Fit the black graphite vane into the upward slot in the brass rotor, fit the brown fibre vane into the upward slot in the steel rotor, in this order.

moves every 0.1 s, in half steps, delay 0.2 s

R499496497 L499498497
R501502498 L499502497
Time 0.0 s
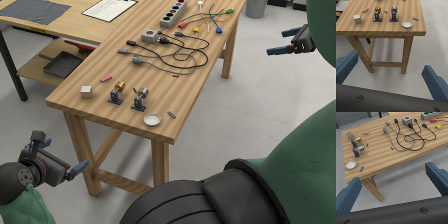C544 R587654488434552554559493580110e659716380 L428677390525554581588523458110e472728268

R501512498e497514503 L501514498e499516504
R499526496e498532506 L501528498e496532505
R499538497e499542504 L501540498e496542505
R501546498e499544497 L499548497e504542501
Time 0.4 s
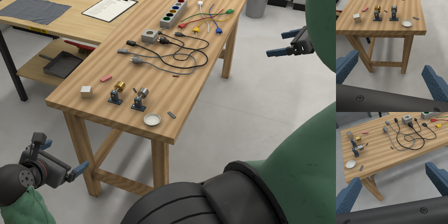C544 R587657488434552554559493580110e659717380 L428679390525554581588523458110e472729268

R501548498e498544495 L499548497e504542499
R499540497e497540501 L501540496e499540504
R499536497e499540504 L501538496e499540504
R501538496e499542504 L499540497e498542506
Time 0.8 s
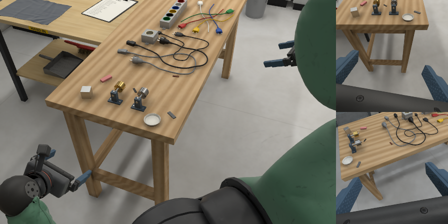C544 R587667489434552553559493580110e659727379 L428690390525554581588523458110e473738267

R501538498e499540504 L499538497e496542505
R499536497e499540504 L501536498e496540505
R499536497e497540503 L501536498e496540505
R501534498e496540505 L501536498e496540505
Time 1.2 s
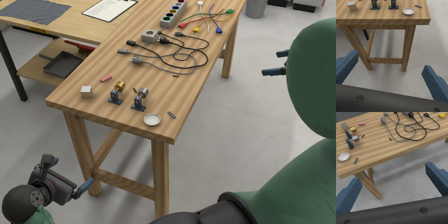C544 R587676489434552553559493580110e659736379 L428699390525554581588523458110e473747267

R501528498e499538510 L499530497e491540508
R499516497e497528514 L499518497e488532511
hold
hold
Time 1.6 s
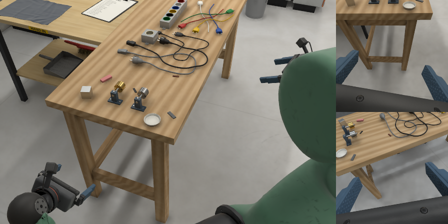C544 R587684488434552554559493580110e659745379 L428706390525554581588523458110e472756267

R501498496
hold
hold
R475502504497502497460 L512498515500500500460
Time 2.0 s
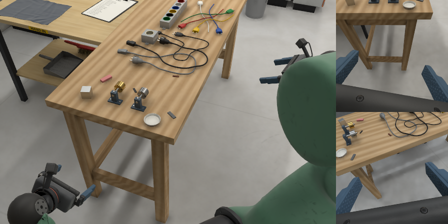C544 R587684488434552554559493580110e659746380 L428707390525554581587523458110e472758268

R449504512493506496460 L523496533500500500460
R427508517491510495460e452496549 L527494550500500500460
R413508521488510492460e438496557 L531492559502500501460
R402508521487510489460e431490567 L531490563504504501460
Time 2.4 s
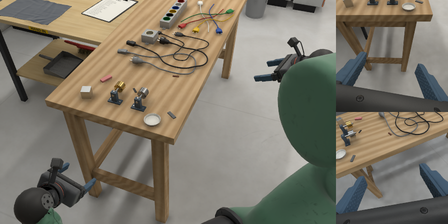C544 R578686491437556554563495578070e654746387 L432706397525554581588523458066e472758273

R400508521486512491474e426488563 L528486560508508503472
R399510518486512491500e417488558 L523482556513512506500
R398510520487512489500e441474567 L520482553516518508500
R396510519486512491500e484452585 L519482551518520508500
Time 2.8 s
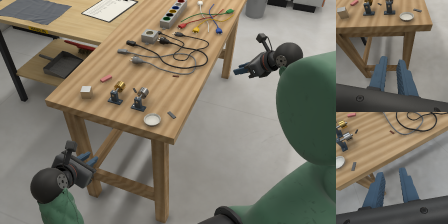C544 R558688496445565552568498573025e642744397 L438704409527551582585527455018e472759282

R400512521486512491500e508434596 L517482550520520509500
R402514521488512492500e502426598 L517480550520520509500
R402512521488512492500e492422597 L515480549518520508500
R402514520486510491500e478418594 L512480551518520508500
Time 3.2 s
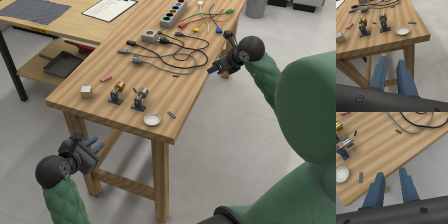C544 R535691502456575550575500567025e636734415 L442701422536542583576539447018e469758290

R400516521484510490500e454424584 L510478550520520509500
R402520521486512493500e440434570 L509478549520518509500
R400520521486512493500e431434565 L508478549518518508500
R402520520486510491500e422434556 L510480546516518510500
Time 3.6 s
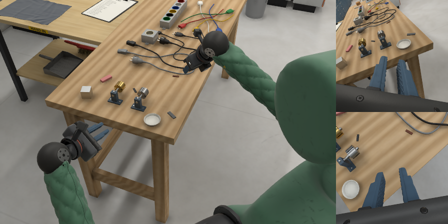C544 R513696507466583545580501559025e631717435 L444697433547533582564551443018e465757299

R400522521486510491500e415432551 L509478543516518510500
R402528520486512493500e409442539 L505482534514514507500
R404532520486512493500e404442535 L504486527511512504500
R408536521486510493500e398452520 L502488518508508503500
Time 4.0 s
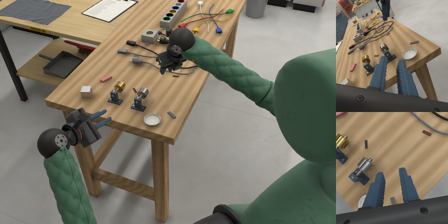C544 R491702512476589538586501552025e615703447 L446693444556526579552563442018e461754309

R412540523486512493500 L503490510506504502500
R419548521487510494500 L503494503504502501500
R432552519489508494500
R452552517
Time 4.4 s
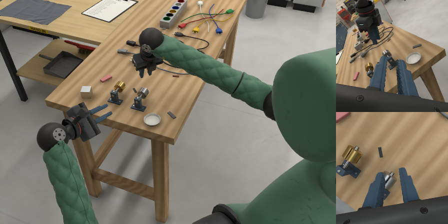C544 R471711518485594530590500543025e594693452 L446692448559523577548567443018e459753314

R472546514
R488538511 L504496499
R496522505500500500500
R500510500
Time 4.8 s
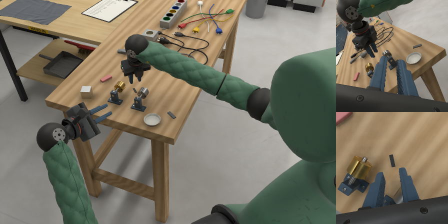C544 R461723522488596527591500541025e579690450 L446692448559523577548567443018e459753314

R501500498
hold
L503496499
hold
hold
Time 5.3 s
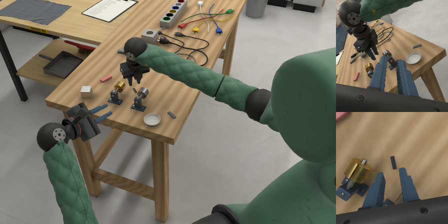C544 R460725522488596527591500541025e578691449 L446692448559523577548567443018e459753314

hold
R505494498 L505494498
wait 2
R503496499 L503496499
hold
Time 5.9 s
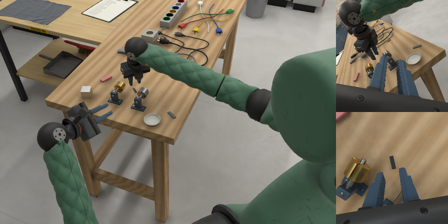C544 R461725522488596527591500541025e578691450 L447691448559523577548567443018e459753314

R502500501
R501512503
R500522506
R499528508
R499530510
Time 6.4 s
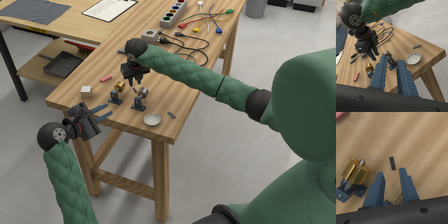C544 R460727523488596527591500541025e578691449 L447691448559523577548567443018e459753314

R501528509
R502526507
R501518503
R501514503
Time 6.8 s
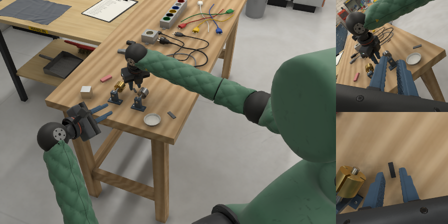C544 R460734525489596527591500541025e577692448 L447691448559523577548567443018e459753314

R500508500
R501504498
hold
R503500499
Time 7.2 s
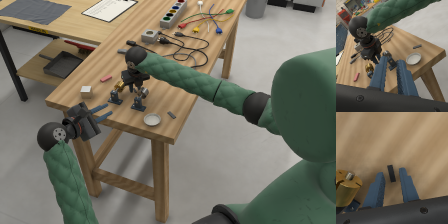C544 R460738526488596527591500541025e576693448 L447691448559523577548567443018e459753314

hold
hold
hold
R503496499500498500481
Re486502493
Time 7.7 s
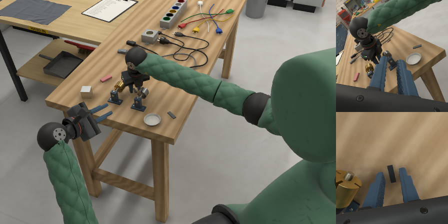C544 R460738526488596527591500541025e576693447 L447691448559523577548567443018e459753314

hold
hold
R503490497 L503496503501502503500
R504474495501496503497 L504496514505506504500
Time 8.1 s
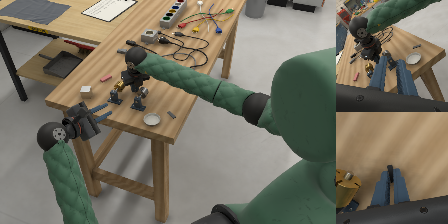C544 R460738526488596527591500542008e576693447 L447691448559523577548567443018e459753314

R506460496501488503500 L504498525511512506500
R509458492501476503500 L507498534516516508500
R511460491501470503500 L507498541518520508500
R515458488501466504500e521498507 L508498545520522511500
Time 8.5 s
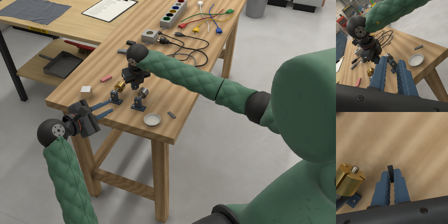C544 R460733525485595527588500548008e578693448 L447691452564520574542572444018e458752317

R516456484501462504500 L507500547520522511500
R517460482501462504500 L510500546520522511500
R519458481502462505500 L512498546522522510500
R522460480501462504500 L512498546522522510500
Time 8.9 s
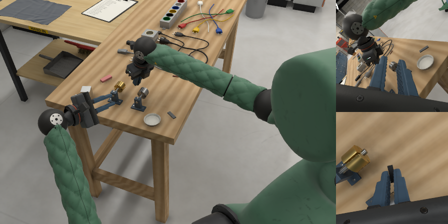C544 R463724522476594523572502569008e586692451 L448692462574515566528582450018e455748326

R522462478501462503500 L514500547521522512500
R521462475501462503500 L514500547521522512500
R523464476501462504500 L514500545521522512500
R524464474501462504500 L517500544521522512500
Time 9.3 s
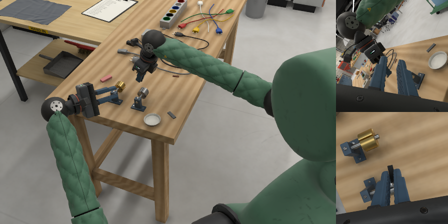C544 R467716517468593515546502589008e596690454 L451693474584511553512592463018e452741341

R524466474501464504500e518498504 L517502542520522511500
R522466472501462504500e514500503 L521504543520522511500
R522466472501462504500 L522502541521522512500
R522466472501462504500 L526502541521524512500
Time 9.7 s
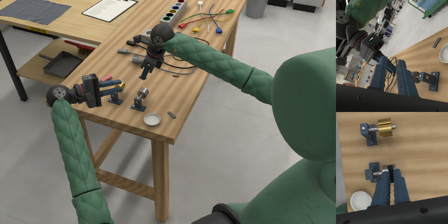C544 R471709512462592507522502597008e602690455 L454694483591510541500597475018e450736350

R521468469501464504500 L529504539520522511500
R519470470501466503500 L532504536518518510500
R514470471501470503500 L534504531514514509500
R508472471501476503500 L540504526
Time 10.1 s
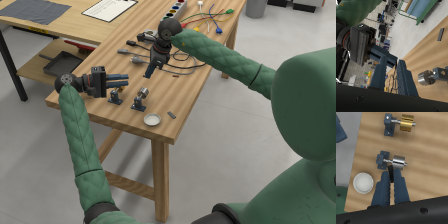C544 R476703506459591497494501600008e608688456 L460695492596512526490599492018e450727363

R503478473499482502500 L541502522
R494486481 L529502514
R488490485500498500500 L517500506
L508498501
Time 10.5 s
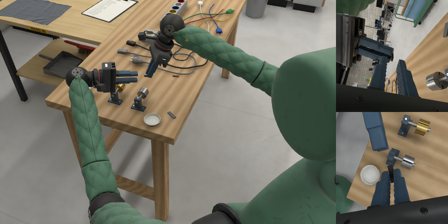C544 R477698501458590490478500598008e610687457 L468697498597514522487599497018e453724369

hold
hold
L501498496
hold
R499498497
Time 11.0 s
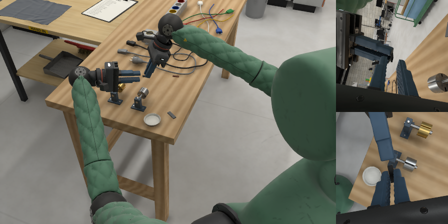C544 R476698500459590491478500597008e609686457 L469697499596514523486599497018e454724370

R497498497 L498498495
R495496496
hold
hold
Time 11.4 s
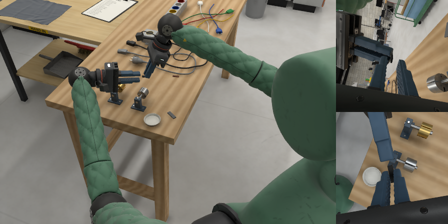C544 R475698500459590490478500597008e609686457 L469697498596514523486599497018e454724370

hold
L508496501
L514496503
L514498503
L510498501
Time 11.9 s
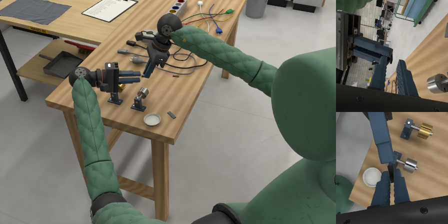C544 R475698500459590491478500597008e608686457 L470697499596514523487599497018e454724370

hold
L503496499
L501496498500500500482
hold
hold
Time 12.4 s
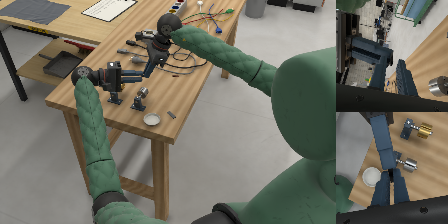C544 R475698500458590491478500597008e608686457 L472697499596514523487599497018e455724370

hold
R501498496500500500509
hold
hold
R501496498
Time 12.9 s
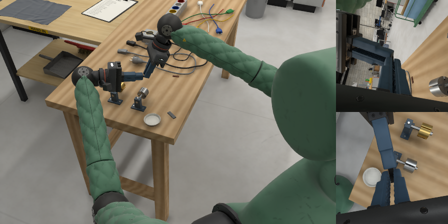C544 R475698500458590491478500597008e608686457 L472697499596514522487599497002e455724370

L501498498494500498500
R501496498498500506500 L501498498459494490500
R501496498497500514500 L501496498422488482500
R501496498497500516500 L501496496404486478500
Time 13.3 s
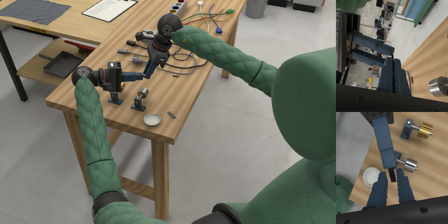C544 R475698500458590490478500597017e609686457 L472697499597514522487599495002e455724370

R501496498497500516500 L501496496402486477500e502490511
R501496498496500518500 L501496498400486477500
R501498496496500518500 L501498498401486475500
R503494499497500516500 L499498497400484477500
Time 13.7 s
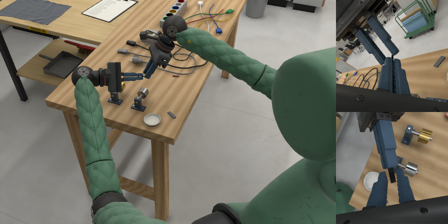C544 R475697500449585488478500597017e612690455 L472697499596514522504575434002e455724370

R501496498497500514500e497526484 L501496498406486478500
R499496497499500510500 L501496498443492487500
R499498496 L501496498480496495500
hold
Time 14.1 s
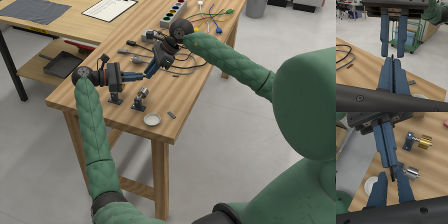C544 R475697500439578486478500597017e615696452 L472697499596514522521509403002e454724370

hold
hold
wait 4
R496494499500500500495
R494490498500500500483
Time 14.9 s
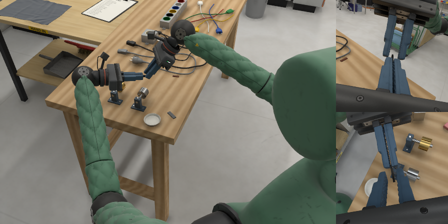C544 R475697500438577486477500597017e615697451 L472697499596514523523500403002e454724370

hold
L501498498500500500516
hold
hold
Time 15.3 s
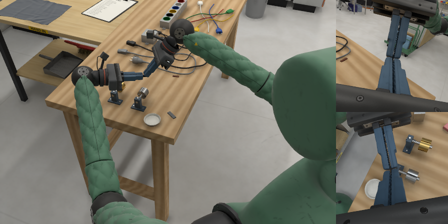C544 R475697500438577486478500597002e614696452 L472697499596514523523500403002e454724370

hold
R500498500 L495494496
R495502502500504500500 L479490488
R489506507500508500500 L457486477
R483508507500518500500 L440482460
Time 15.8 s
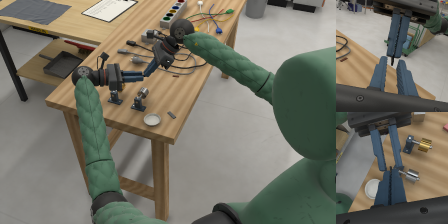C544 R475697500438577486478500598002e614696452 L471697499596514522523500403018e453724369

R479504506500528500500 L432476445
R478502503501534498500 L432472434
R476500502499536497500 L432468428
R475500504498538499500 L435466425e443496457
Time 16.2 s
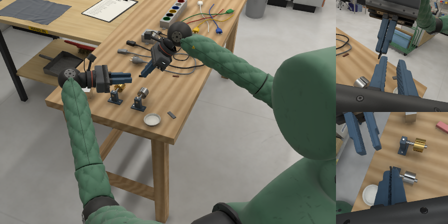C544 R471699502437577494490500600002e613698451 L460694492596514523523500403018e447724365

R475502504500538500500 L438468422e431492447
R477502505500536500500 L439466420e442494448
R477500505500536500500 L445466420e440490448
R479502506500536500500 L452470424e435486442
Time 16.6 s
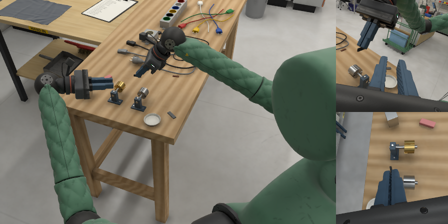C544 R466700503438578511519501598002e609699450 L445687476596514523523500403018e435726353

R480504504501536498500 L454470429e448488453
R482504504501538498500 L463474441
R482502504500538500500 L474478453
R483502507500536500500e446510486 L482482466
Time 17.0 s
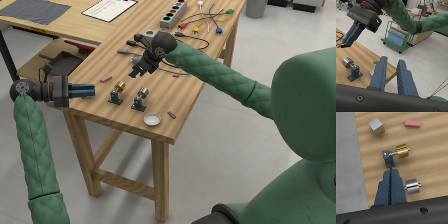C544 R461701505444578527545502589002e603701448 L433681459596514523523500403018e423725339

R482502504498536499500 L491490478
R482502504498536499500e449492495 L498494489
R482502504501536498500e461468514
R484502503501538498500e469448528
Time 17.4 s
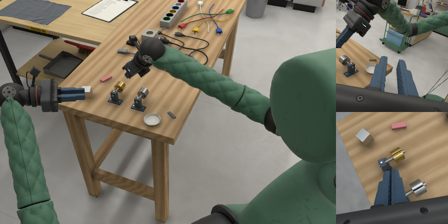C544 R456702506454579540568502574002e593703446 L428678452596514523523500403018e419725334

R484502503500536500500e467442529
R484502503498536499500e462440525
R483502501498536499500e456438523
R482502502498536499500e453436520
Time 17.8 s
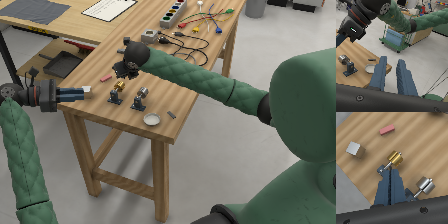C544 R451703507467579552586501552002e588694450 L428678451596514523523500403018e419725334

R484504503498536499500e448434516
R485504501498536499500e444438510
R485504501498536499500e439438507
R487504502498536499500e434438503
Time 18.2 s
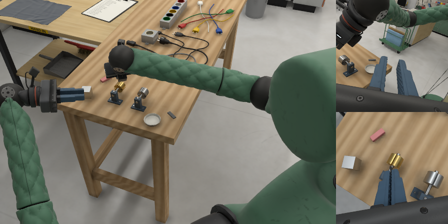C544 R447705508485580558597501522002e577677456 L428678451596514522523500403018e419725334

R486504504500536500500e429440497
R487506502500536500500e425444491
R487508502498536499500e423450484
R490508503498534499500e428472475
